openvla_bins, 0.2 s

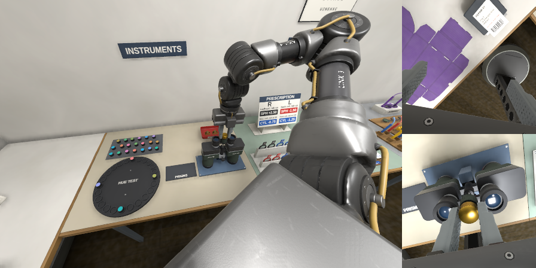R 99 3 564, 0 72 70, 99 -9 9, 25. L -613 254 17, 0 72 70, 78 -44 45, 110. Base. Head -39 44. Camera 1463, 0 -72 -70

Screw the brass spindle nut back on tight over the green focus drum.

127 127 128 127 188 186 1 128 128 128 128 128 128 255 128 128 128 128 128
